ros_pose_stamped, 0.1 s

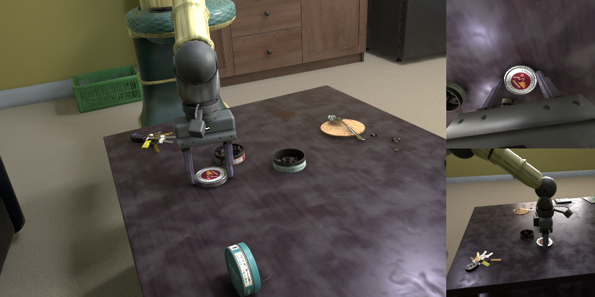R 720 -50 16, 1 -1 -100, -7 -100 0, 65. Camera 1437 -160 419, -88 17 -44, 24 96 -11
pose: {position: {x: 0.7204, y: -0.0498, z: 0.0159}, orientation: {x: 0.999, y: -0.037, z: 0.003, w: 0.003}}
gripper: {position: 0.0650}

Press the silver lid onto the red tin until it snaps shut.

pose: {position: {x: 0.7146, y: -0.0442, z: 0.0415}, orientation: {x: 0.999, y: -0.037, z: 0.009, w: 0.001}}
gripper: {position: 0.0550}
